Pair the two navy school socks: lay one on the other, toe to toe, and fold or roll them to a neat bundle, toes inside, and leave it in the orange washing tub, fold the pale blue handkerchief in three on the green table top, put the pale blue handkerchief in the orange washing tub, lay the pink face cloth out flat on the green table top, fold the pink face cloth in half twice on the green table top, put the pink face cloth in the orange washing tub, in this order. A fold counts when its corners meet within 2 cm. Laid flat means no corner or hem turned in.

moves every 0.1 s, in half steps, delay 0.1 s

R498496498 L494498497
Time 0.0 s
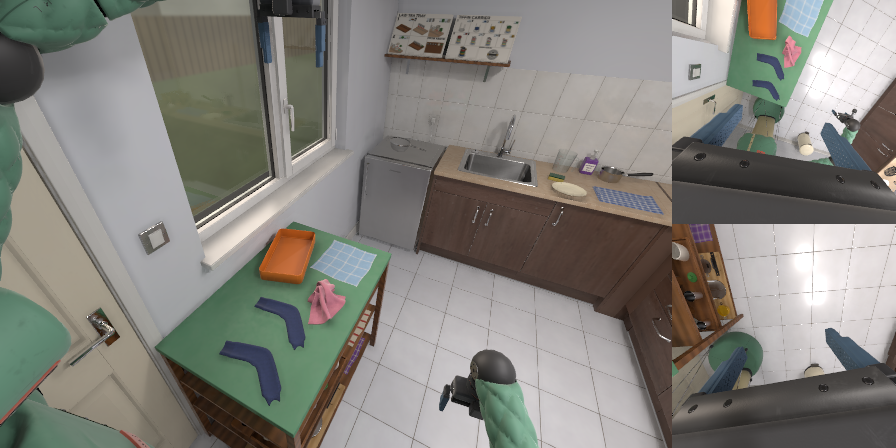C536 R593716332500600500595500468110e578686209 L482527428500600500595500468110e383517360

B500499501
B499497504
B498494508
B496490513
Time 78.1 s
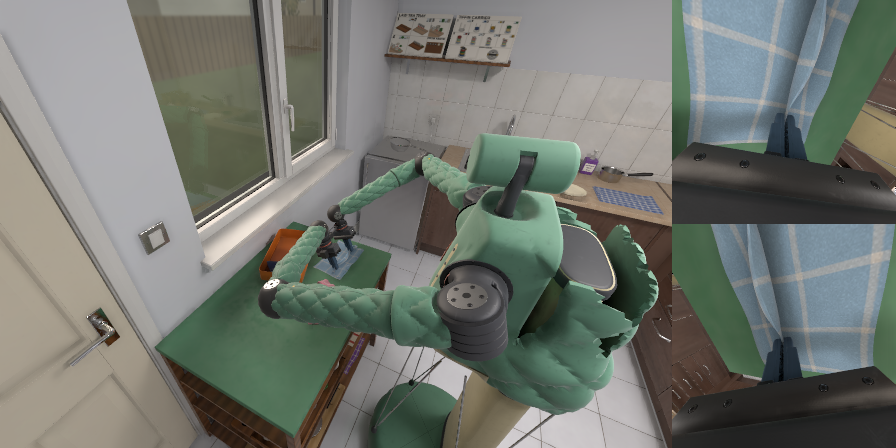C536 R531756541538590478421543544002e621651584 L512755508538590480579457456002e466681397

hold
hold
R500498498500500500540 L500498498500500500540
hold
hold
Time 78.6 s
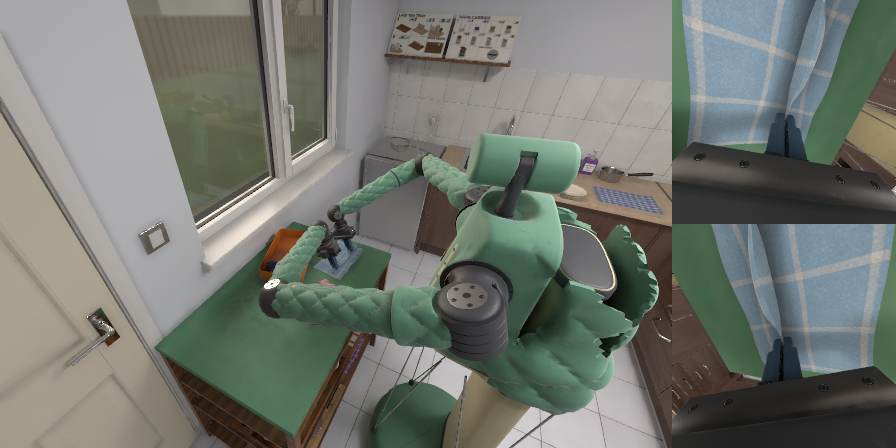C536 R531756541538590478421543544004e621651584 L512755508538590480579457456002e466681397

hold
hold
hold
hold
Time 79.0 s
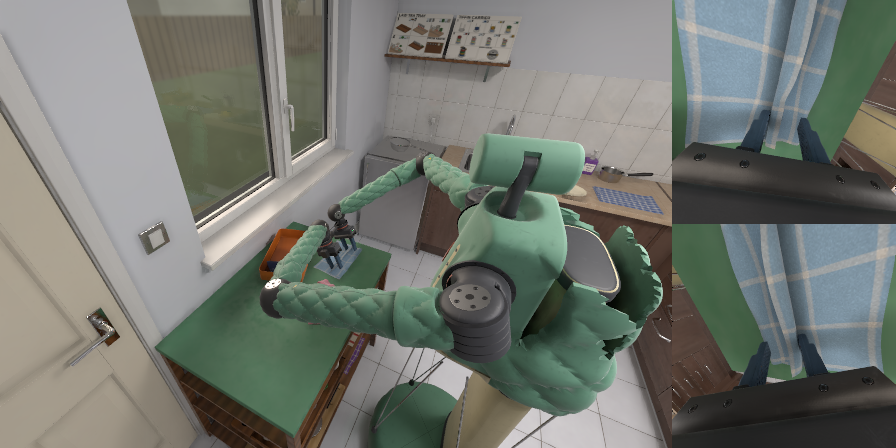C536 R532754541538590478421544544039e621651584 L512754508538590480579457456040e466681398

hold
R494494503 L492492501
R487470507 L485468505
R481444508503500508500 L479442508505500507500e489462509
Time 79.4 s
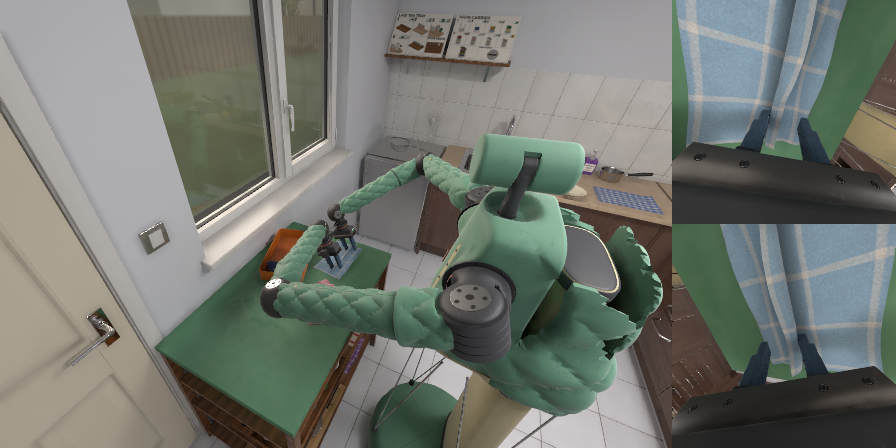C536 R531754541538590478422544544042e621651584 L512754508538590479579456457042e466681398

R477424510512500519500 L477422510512500519500
R473424513519500532500 L473422511517500534500
R468438515522500538500 L468438515522500540500
R464452519522500540500e528480503 L464452519522500540500
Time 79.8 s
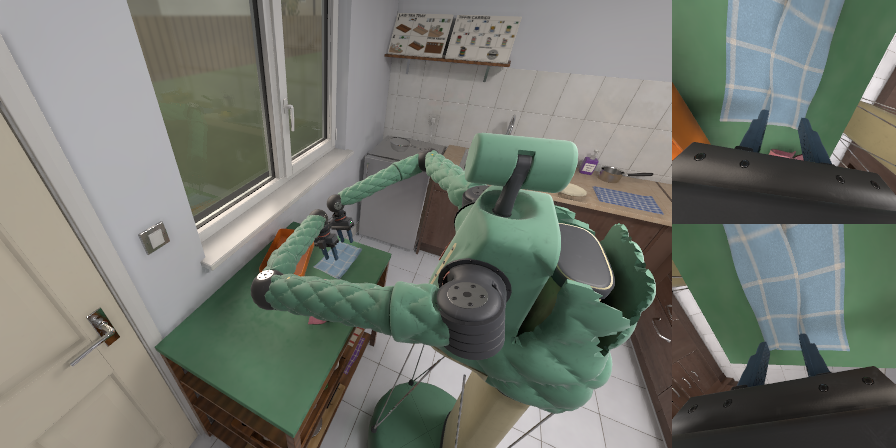C536 R525742545526595485417530547042e626646585 L506741511526595486584470454042e462669397

R464462519521500536500 L466462519519500536500
R475472514516500526500 L475474514514500525500
L489488505
R498494498 L498494498
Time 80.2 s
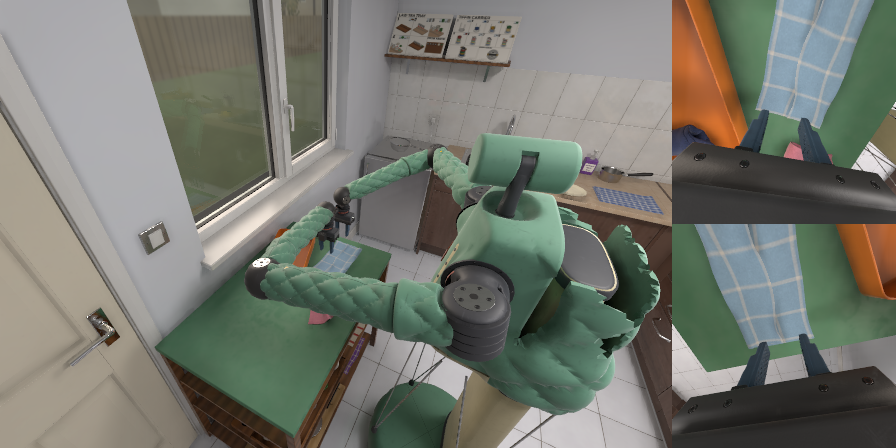C536 R519733548501600499413502549042e634642586 L499733515501600499588499452042e459659397

hold
hold
hold
hold
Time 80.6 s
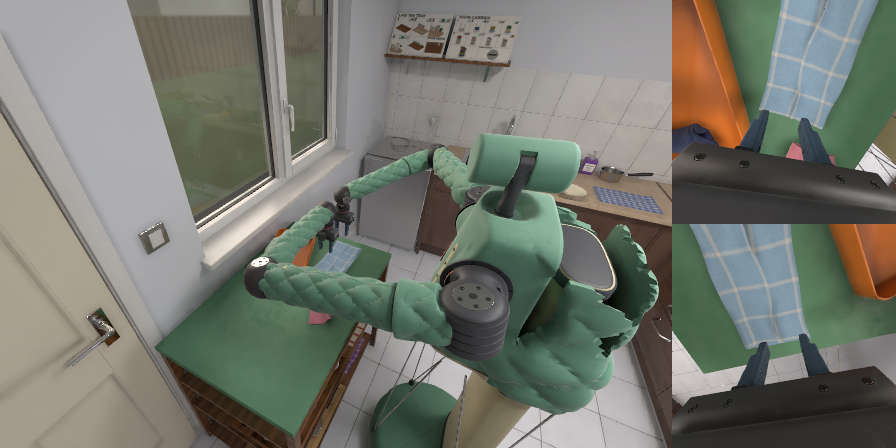C536 R518733549500600499413501549042e634642586 L499733515501600500588500452042e458658396

R504498496 L502498496500500502500
L502498496
hold
hold
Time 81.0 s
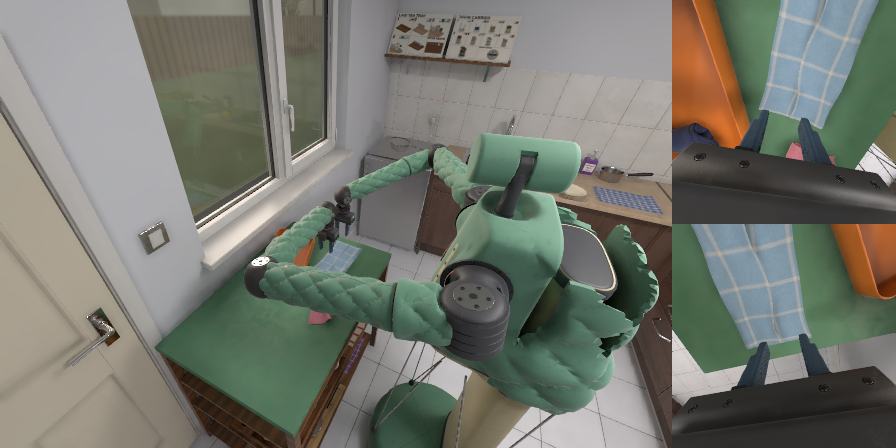C536 R519733548500600499413501549042e634642586 L499733515500600500588500452042e459658397

R494524503 L494524503500502498500e511518515
R485552509500502498500 L487552513e516530520
R481570514498502498500 L480572518498502498500e523542528
R478574516498502498500 L478574520498502498500e525546527
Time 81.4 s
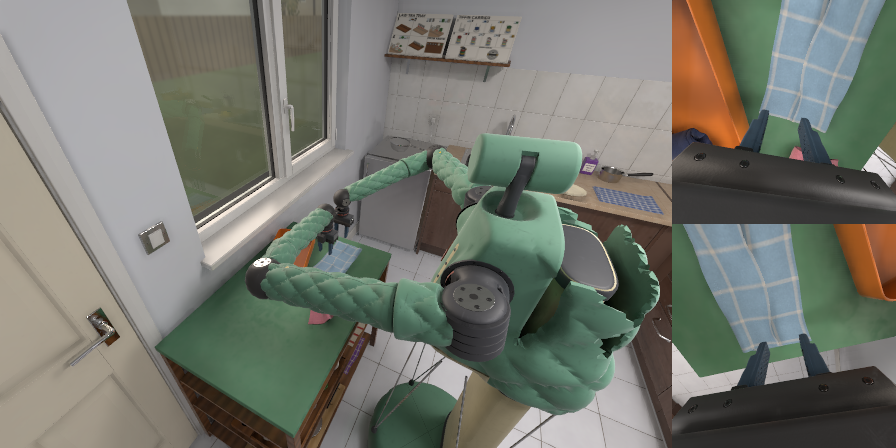C536 R517739549501600499413501549042e632644585 L498738516501600500587499451042e460660398

R483568512 L482568514e524546522
R489558505 L489558509500500498500e522540520
R496542502500500500500 L496544502
R500530498 L498530498
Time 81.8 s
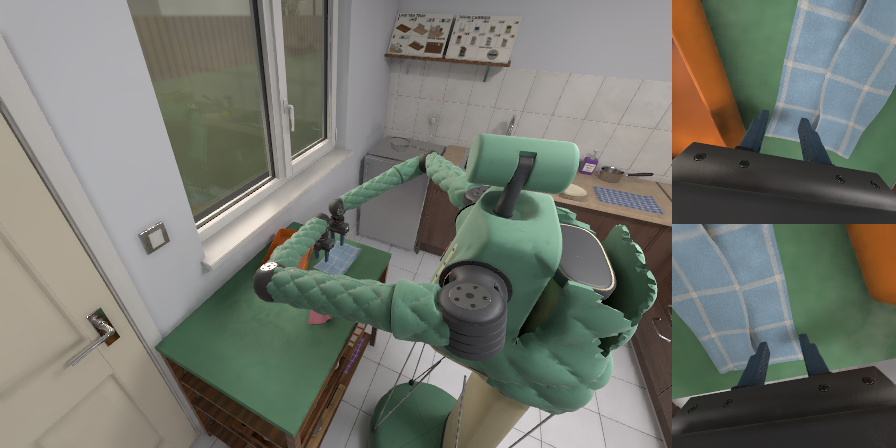C536 R513754553502600498413503550042e625649585 L494754521503600498587497450042e463668401

R500516498 L500514498
hold
hold
L502504498
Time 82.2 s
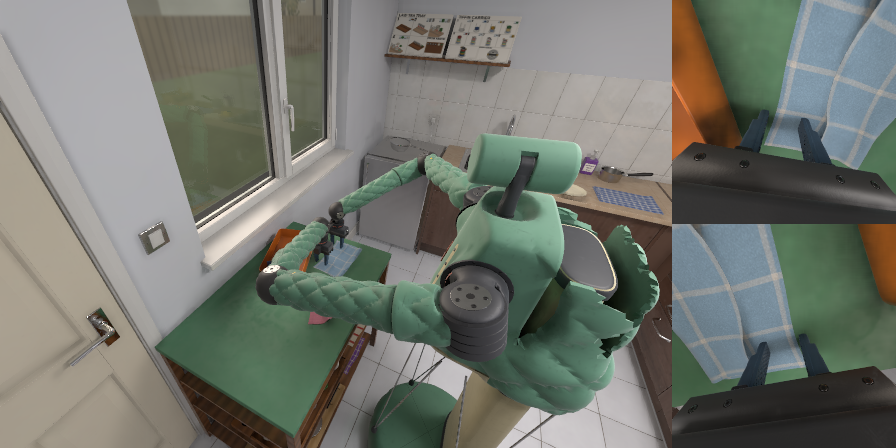C536 R513758553502600498414503550042e624651584 L494758520502600499587497450042e464671402

hold
L502506498
hold
hold
L502504498
L502502498
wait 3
R500502496
hold
R500500496
hold
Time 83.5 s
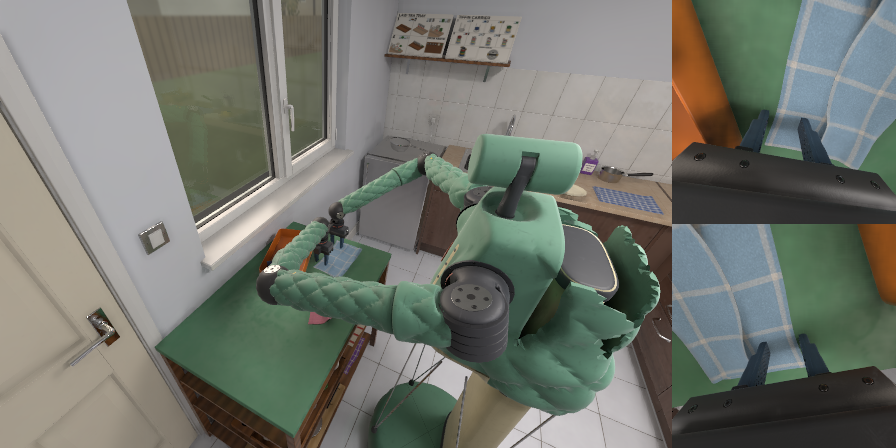C536 R513758553502600498414503550042e624651584 L494758521502600498587497450042e464671402

hold
R505500494500500500491 L504502496500500500491
R507500495 L507502495
R509500493 L511502493500500498491
R509500493498500498491 L511502493500500498491
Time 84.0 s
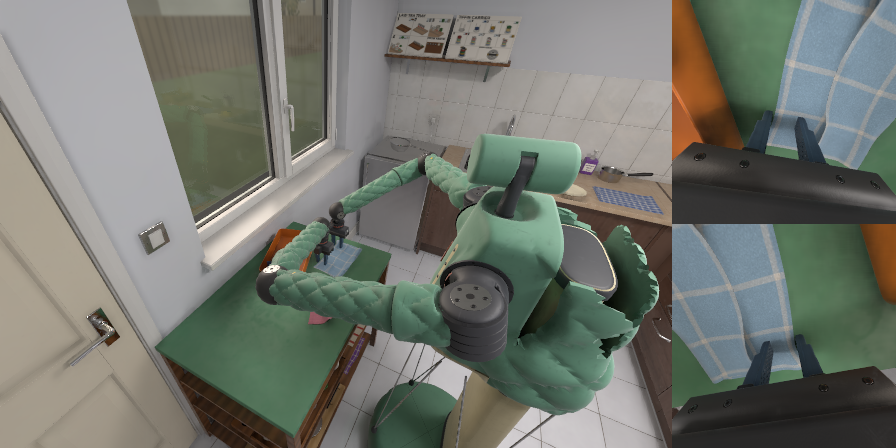C536 R514758553502600499414502550032e624651584 L494758520502600498587497450029e464671402

R509500491 L509502493500500500491
R509500493500500500491 L509502493500500500491
R511500493 L509502495500500500491
R509500495500500500493 L509502495500500500494
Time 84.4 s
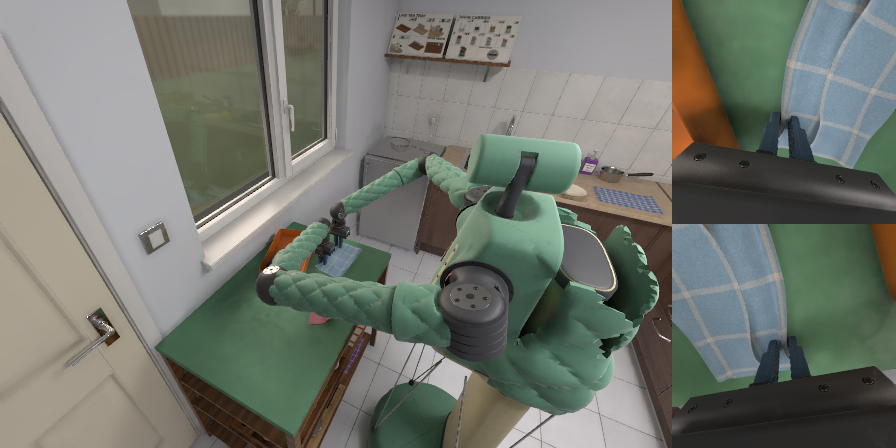C536 R515758552502600498414503550014e625651584 L496758519503600498587497450010e464671401

R509500493 L507502495500500500496
R507502495500500500497 L507502493502500500497
R509502493 L509502493
R511502493 L509502493
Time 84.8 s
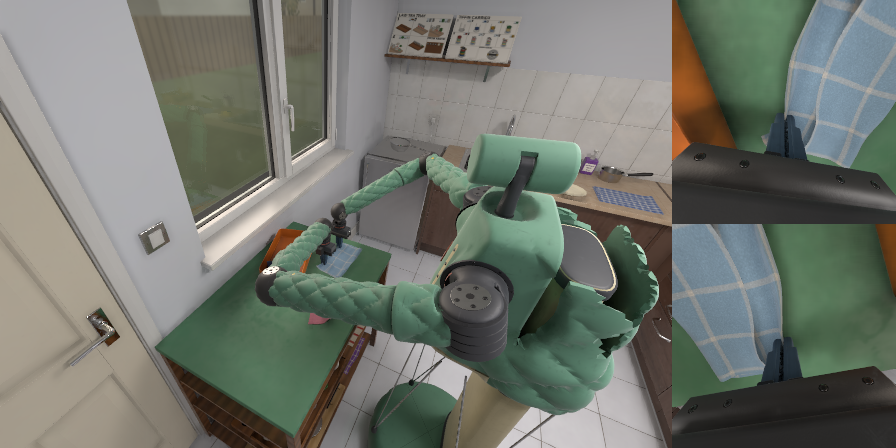C536 R516758551502600498413503550002e626651585 L497757519502600499587498450002e464671401

L509502493498500500497
R507502495500500500497
hold
hold
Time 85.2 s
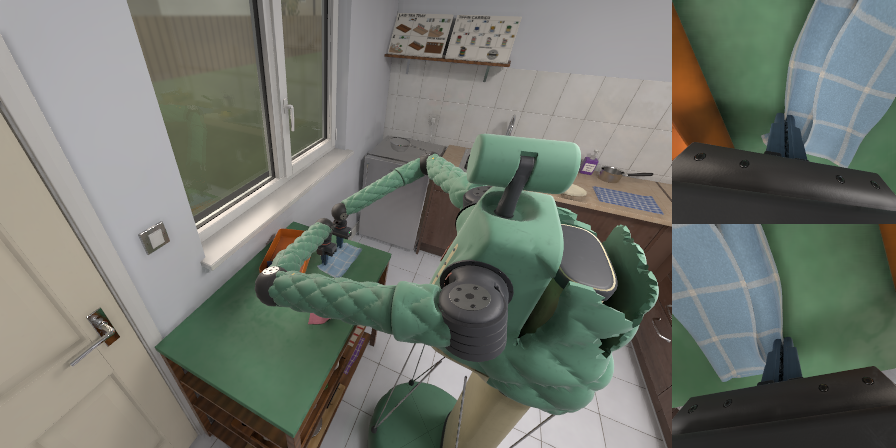C536 R517758551502600498413502550002e627651585 L497757518502600498587498450002e464671401

R513478491502500502505e500492500 L511476493502500502505
R521454486503500506500e520484502 L519452488505500507500
R532442479507500513500e542482502 L530440479509500511500
R543450472510500517500e554486501 L542450466513500515500
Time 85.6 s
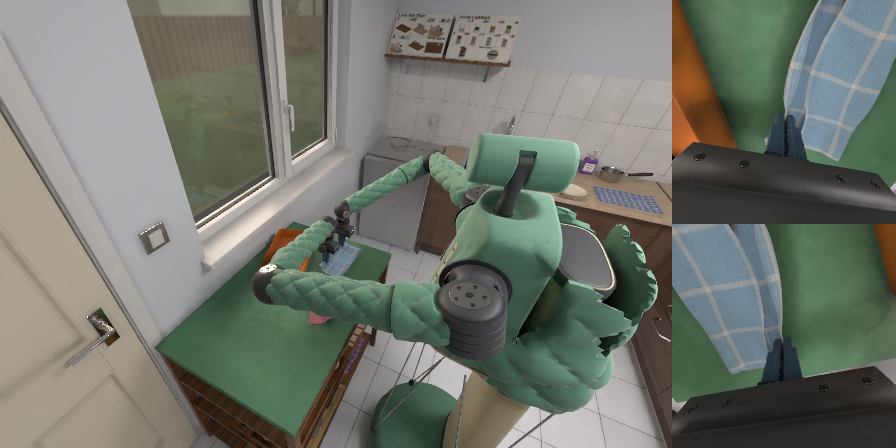C536 R520752549498600500413499550002e631648585 L500752517499600501587502450002e463668400

R550474467518500526500 L548474461520500524500
R550502467521500532500 L548502459525500531500
R545522472521500534500 L542520464525500531500
R536530478519500530500 L533528469521500528500e506514503
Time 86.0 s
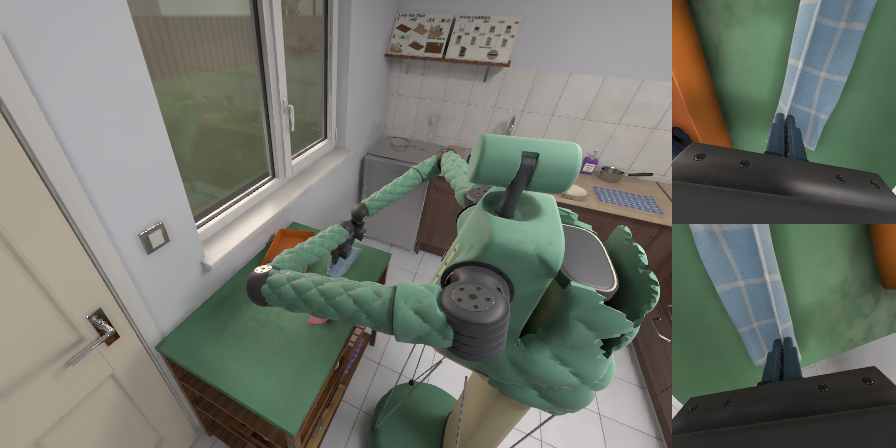C536 R530748543479597513416475548002e646646585 L510748509480597517584525452002e459664395

R528530483516500524500 L525530474516500522500e507516507
R519524490510500517500 L516524481513500515500
R513514495507502511500 L507514489507500509500
R506504499 L501504492
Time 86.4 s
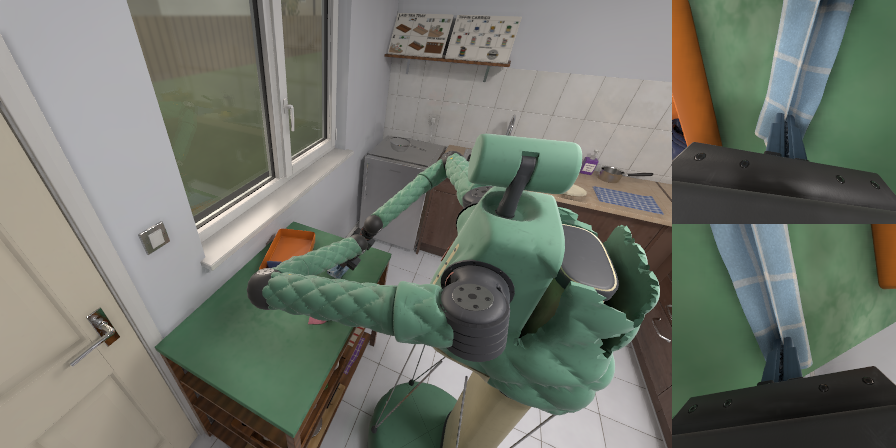C536 R535754539463591521421458545002e653650583 L515754506467590528579542456002e460667394

hold
hold
hold
R500496498500500500500 L500496498500500500500
hold
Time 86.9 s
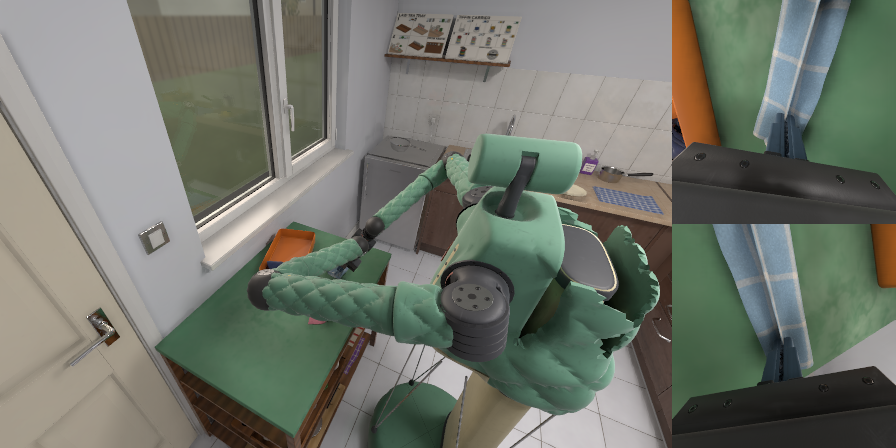C536 R535755539462590522422456545002e654650583 L515754505467590529579543456002e460668394

hold
hold
R500496498 L500496498
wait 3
R502498498500500500540 L502498496500500500540
hold
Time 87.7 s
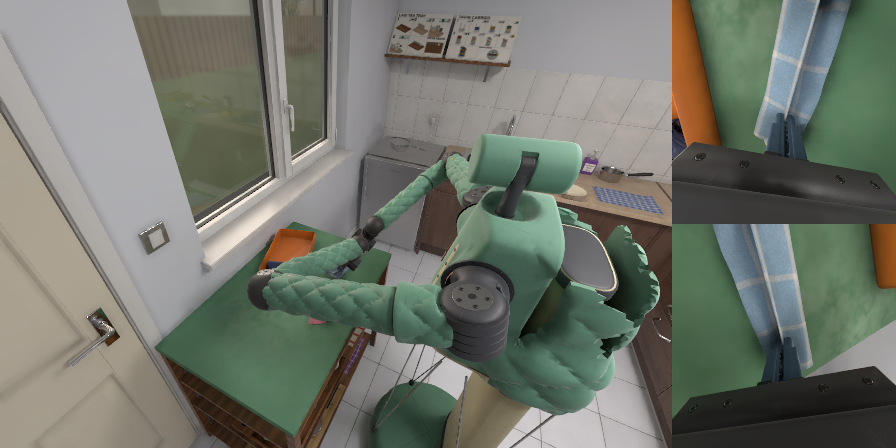C536 R535754539462590522422457545002e654650583 L515754505467590529579543456002e460668394

hold
hold
hold
hold
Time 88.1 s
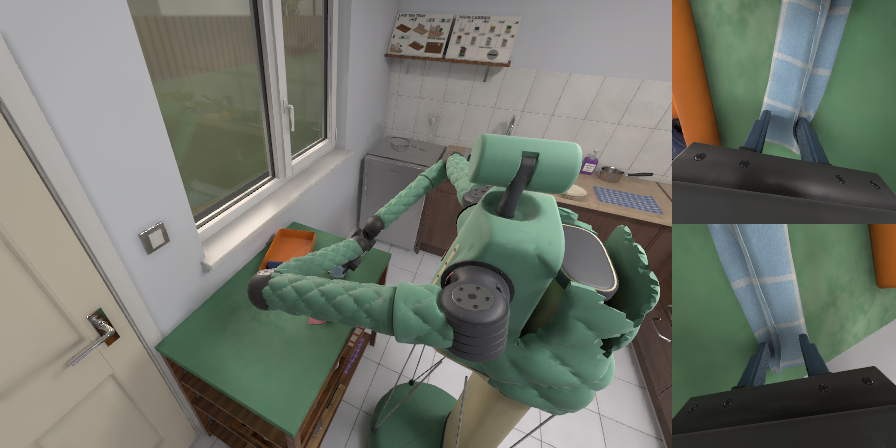C536 R535754539462590522422457545042e654650583 L515754505467590529579543456042e460668394

hold
hold
hold
R509480495 L505480492498500502500
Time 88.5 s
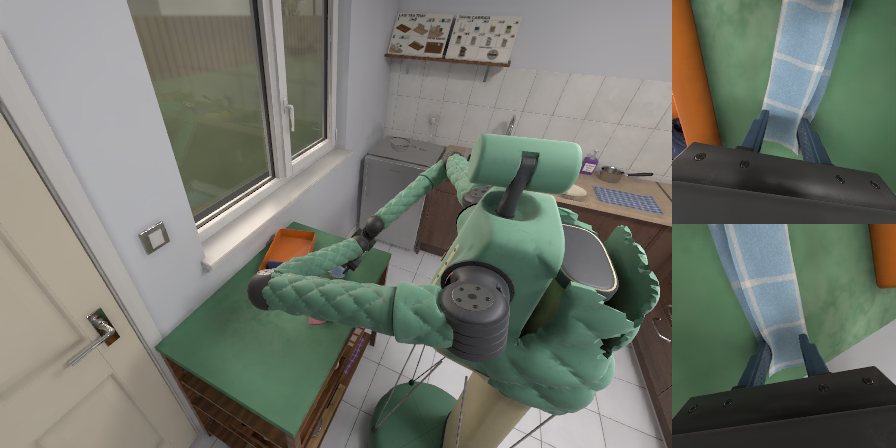C536 R535754539462590522422457545042e654650583 L516754505467590529579543456042e460668394

R519450494502500498500 L513450487498498502500
R518436498494516497500 L511436487501482494500
R510446505480542498500 L501444488504458480500e497512486
R501460510470562497500 L491460489507438471500e500536476
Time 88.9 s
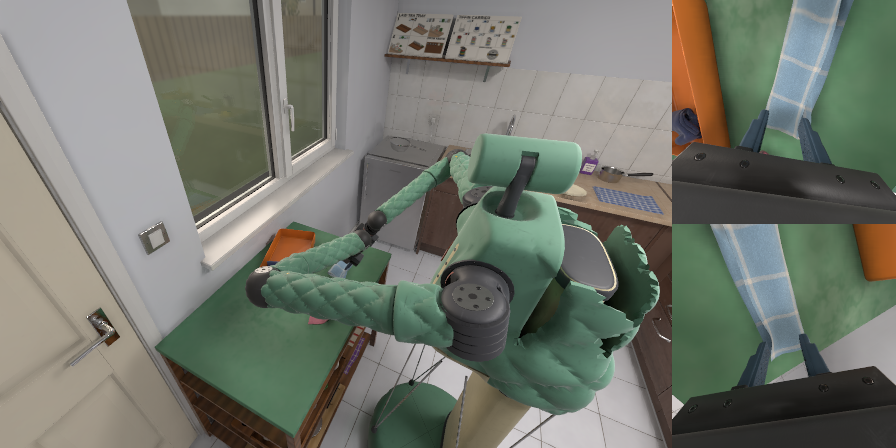C536 R538746539464591522424458549042e658647583 L517746504466590527582542460042e459665394

R499472514466572495500 L487472491510428465500e505552470
R499478514465578492500 L487478493508420465500e509560473
R501478514469580491500 L487478491503418468500e514560481
R503478514473580489500 L489478491499420472500e515552489
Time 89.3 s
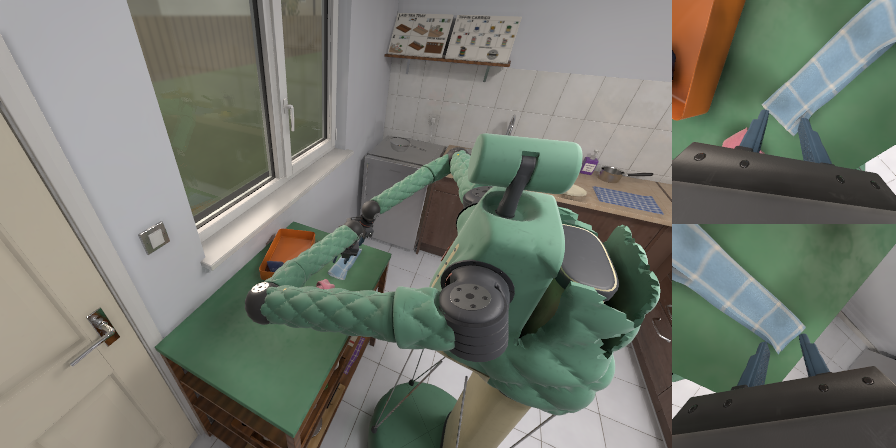C536 R538740542479597514465479591042e658645583 L514739502480597516597518516042e459674387

R503476512475580489500 L491478491499420474500e517548492
R503478510479576488500 L489478491496424478500e517542496
R501478510483570486500 L491480491494428479500e516538500
R501482508487560487500 L491484493494438483500
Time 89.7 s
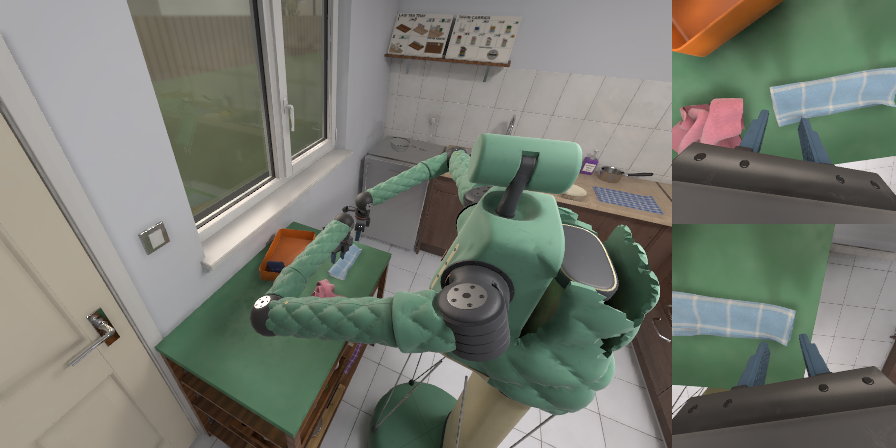C536 R538735545493600505520497598042e656644583 L512735501492600505574502567042e462684384

R501486508491550489500 L493486493493450487500
R502490504495532493500 L496488496497468494500
L500494496498486498500
hold
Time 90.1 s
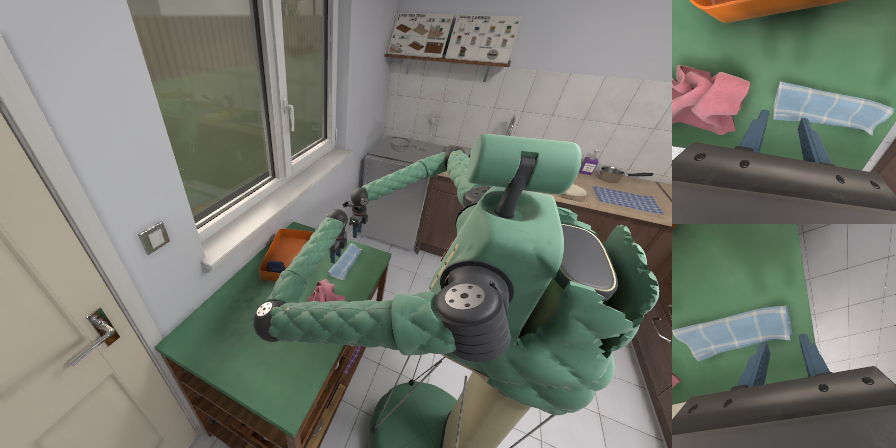C536 R538733547500600500549500587042e654644584 L510733500500600500549500587042e464689383

R500496496500500500500
hold
hold
hold
L500496498
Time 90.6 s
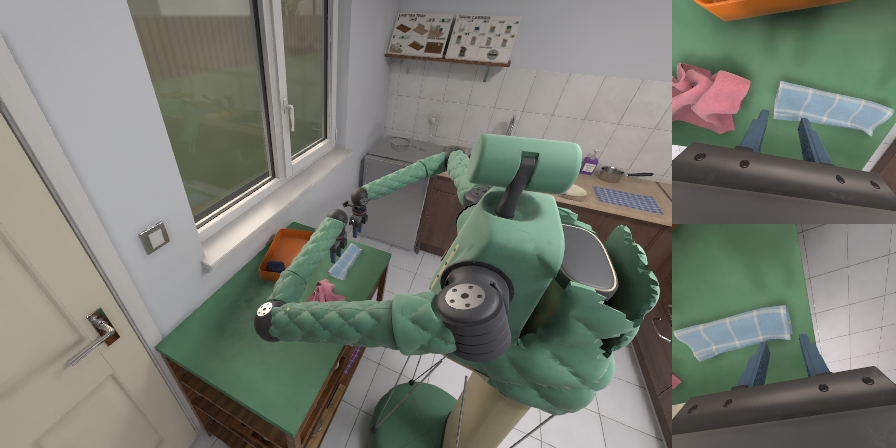C536 R538733547500600500549500587042e654644584 L511733500500600500549500587042e464690383

R500496498
L500496498
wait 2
R500502496 L500502498
R500524498498498502500 L502524496504498498500
R500550498494498503500 L505550494506496497500
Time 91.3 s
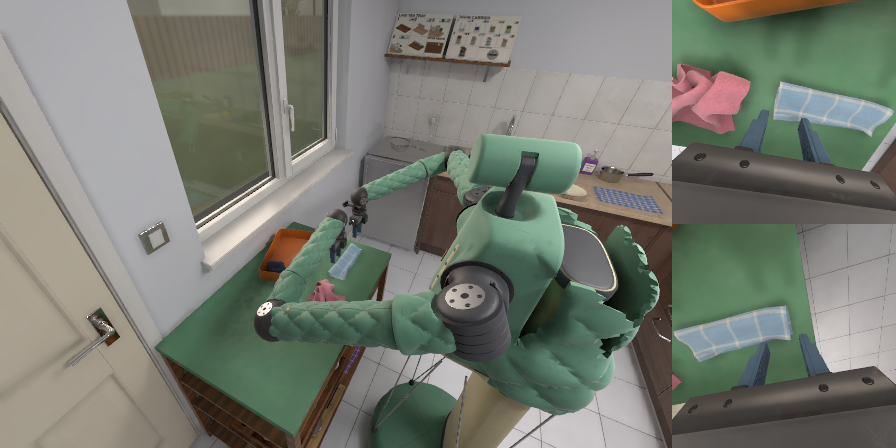C536 R538733547500600500549500587042e654645584 L510733500500600500549500587042e464690383

R500568498492496503500e482518500 L507570495509496495500
R498572498491496505500e480520500 L507574495509496495500
R498564498493496505500e482520500 L507566495508496497500
R502556498e482520500 L504556496506498499500
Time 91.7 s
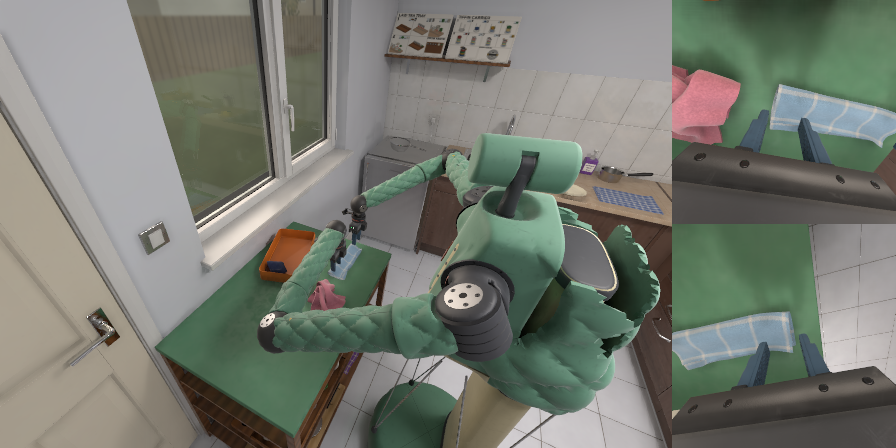C536 R537747547498600494547507588042e652648584 L511747499503600505546494588042e467698378

R502542498 L502542496
R500530498 L500530496
R500512496 L500514498
hold
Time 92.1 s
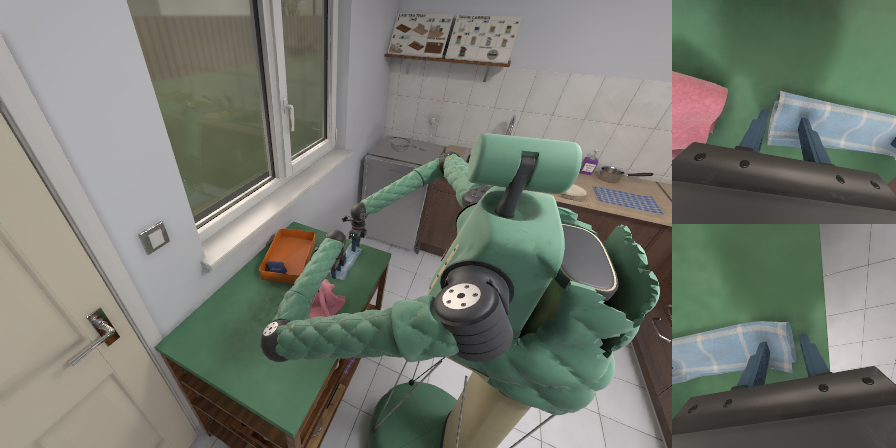C536 R537757547496600492546508588042e650651584 L512757499504600507546492589042e469703375

R502504496
R500504496498500500500
L500500498
hold
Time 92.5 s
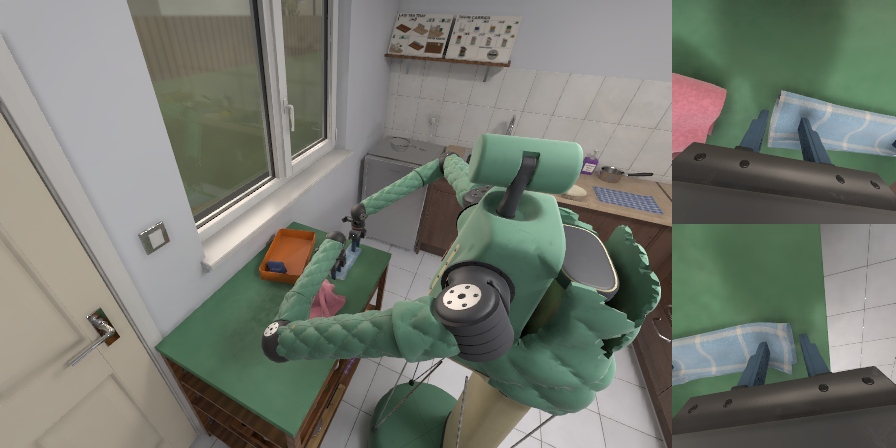C536 R537757547497600493546508588042e650651584 L512757499504600507546492589042e469703376

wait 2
R501504494498500502491 L502500502502500500491
R499504490 L504500504
R497504488 L505500507
R495502485498500502491 L505500507
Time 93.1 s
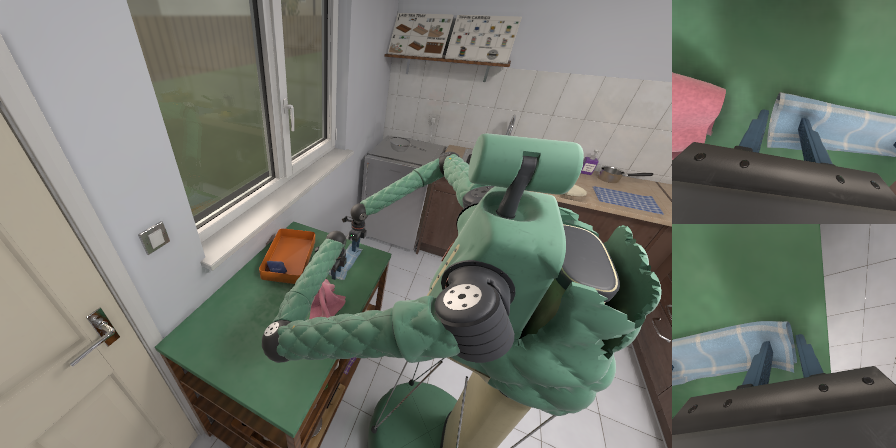C536 R537757547496600493546508588035e650651584 L512757499503600507546492589040e469703376

R494502483 L505500507502500498491
R495502485498498502491 L505500507
R495502485 L505498507502500500491
R495502487498500502491 L505500507
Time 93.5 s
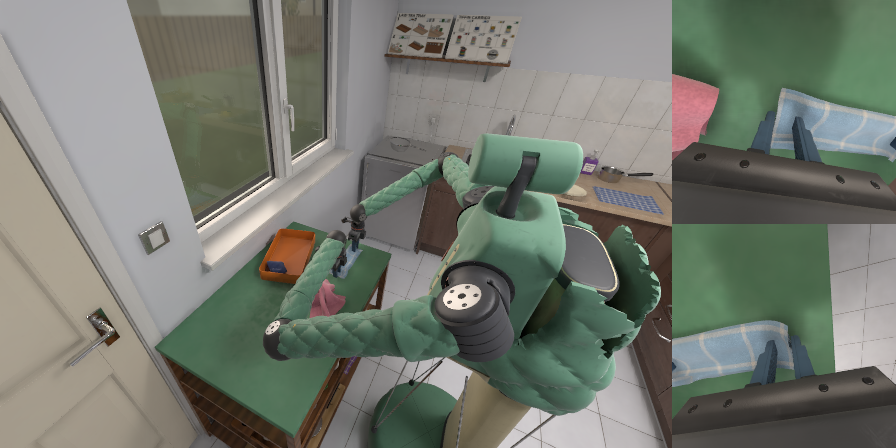C536 R536757545496600493546507588019e648651584 L513757501504600507546492589026e470703377

R495502487 L505498507500500500492e502496516
R497502488498500500494 L505498507
R497502488 L507500507502500498495
R499504488498500500497 L506500505
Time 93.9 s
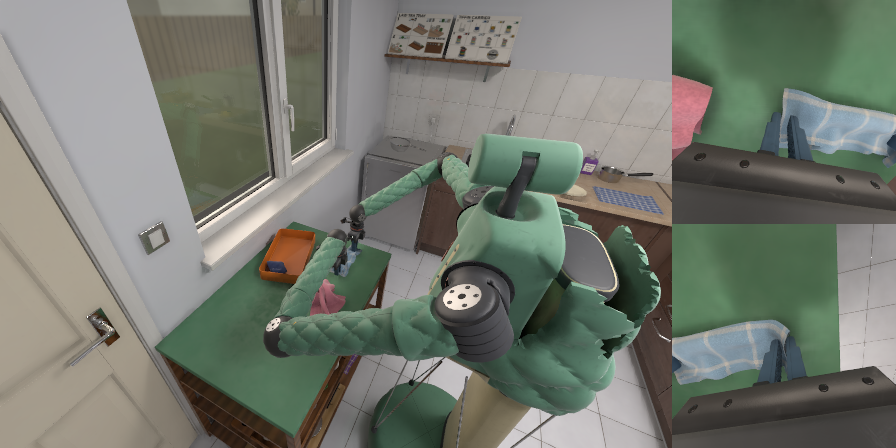C536 R535757544496600493546508588007e647652584 L513757503503600507546492589012e470703379

R501504488 L504502502502500500497
R505506494500500500497
L504504500500500500500
hold
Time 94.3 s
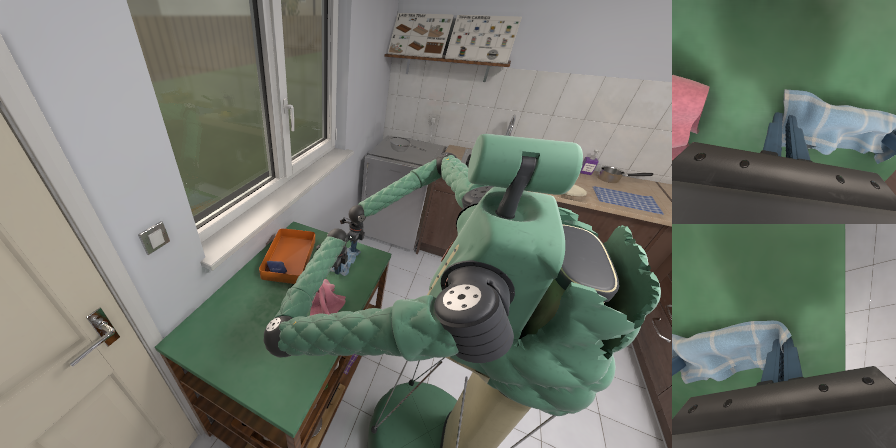C536 R534757543496600492546509588003e647652584 L514757503504600508546491589007e470703380

L502504500500500500497
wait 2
L502504500502500500497
R506490497500500498505 L502490500502500500505
R506460497 L502460500
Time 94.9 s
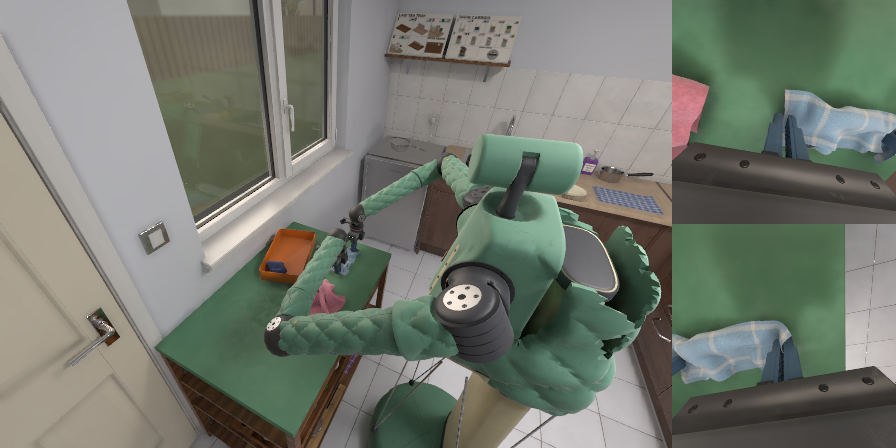C536 R534757543495600492546509588003e647652584 L514756503504600507546492588006e470703380

R496426502 L496428502500498500505
R481400508 L483402506500500500505e480454520
R463392512e479472506 L463396510500500500500e476444522
R438404516500496500500 L442406512500498500500e479450514
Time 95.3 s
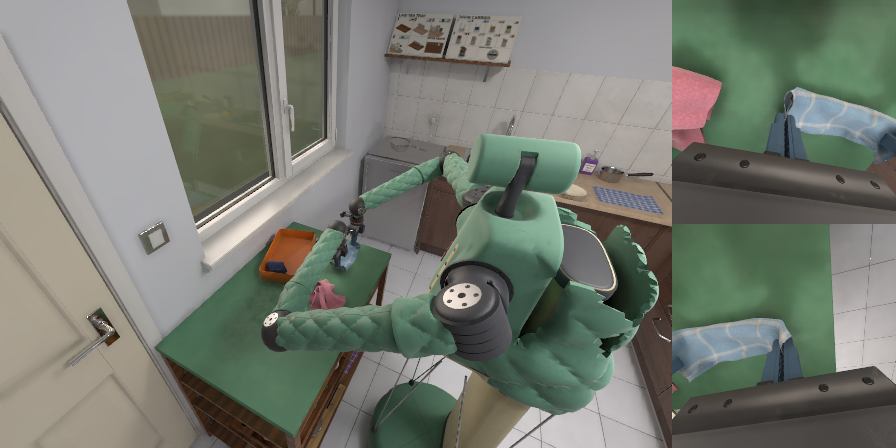C536 R533744544496600492546509588003e650648584 L512744505504600508546491589002e468697381

R416430516498492500500 L427430507502492498500e482464500
R399458508494484501500 L422458498506484499500e484480480
R389480501492478503500 L421480490510478497500e487496467
R386488497491478505500 L423488486510478497500
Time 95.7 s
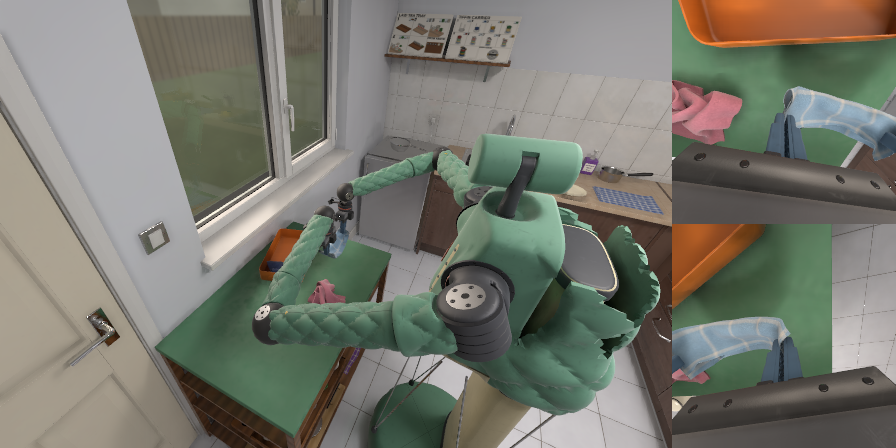C536 R520730547496599490542510590003e637646585 L500730506504600509542490590002e463689380

R386492495491478505500 L419490482510478497500
R390494495492478503500 L423494482510478499500
R392496495494480503500 L423498484508478499500
R394502497494484503500e388518477 L419504488506482499500
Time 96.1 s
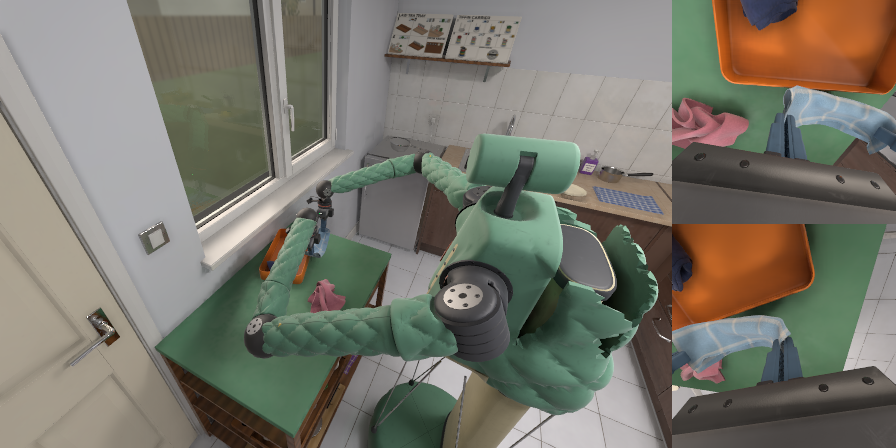C536 R492728547497598482525519595003e616649584 L481728504504598518525482595002e460690370

R405510503496488504500 L422510494506488499500
R421516506 L430516501
R451516505 L449514503e501496510
R480508502 L476506502e501494514
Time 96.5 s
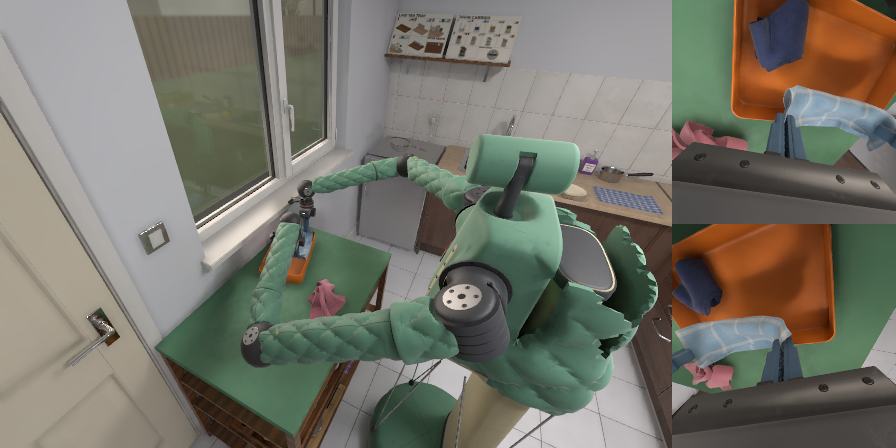C536 R472731548497597478515523596003e597652580 L464730503504598522515478596002e459691365

hold
R502496496
hold
hold
